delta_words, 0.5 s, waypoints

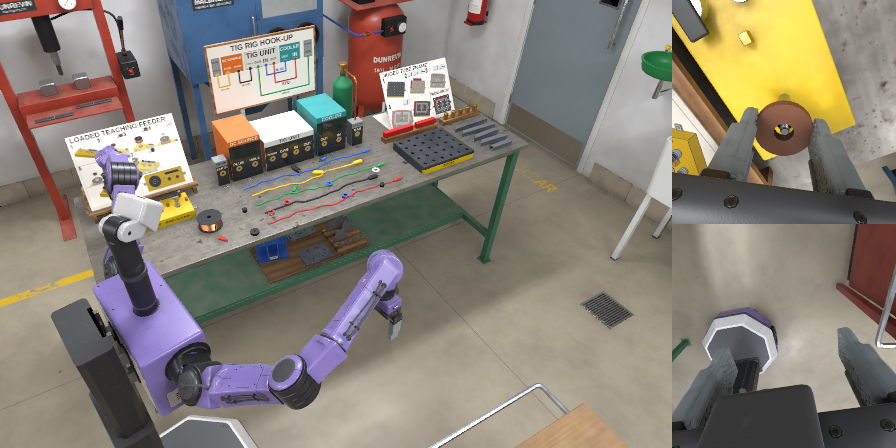R 121 1075 840, 0 100 0, 63 0 -77, 94. L -823 1228 1539, 1 100 0, -13 0 -99, 47. Base. Camera 2197, 0 65 76, 100 0 0

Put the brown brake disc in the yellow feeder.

R right 1 near 1 L down 58 near 1 tipleft 1 close 11 B500500500
